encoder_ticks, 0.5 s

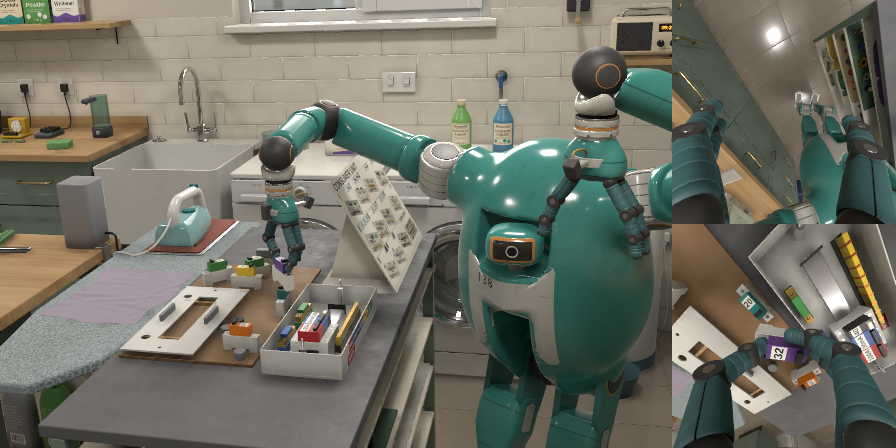R joints 83 105 -70 116 106 -86 -54, 358 -415 1038, 1 1 -100, 10 99 1, 26, tips 0 -25 145, 12 8 142, -12 29 147. L joints 119 81 -72 92 -62 114 -46, 406 305 1249, 0 0 -100, 0 -100 0, 126, tips 0 75 145, 12 -74 147, -12 -74 147. Torso joints 482. Base. Camera 1467 837 1647, -68 -67 -30, -69 72 -5
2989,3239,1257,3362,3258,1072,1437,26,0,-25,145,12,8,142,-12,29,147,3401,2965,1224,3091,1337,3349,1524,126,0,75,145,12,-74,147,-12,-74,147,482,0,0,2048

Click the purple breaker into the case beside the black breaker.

2982,3103,1288,3461,3214,1079,1200,12,0,-9,139,12,9,142,-12,6,140,3401,2964,1224,3091,1337,3348,1524,126,0,75,145,12,-74,147,-12,-74,147,482,0,0,2048
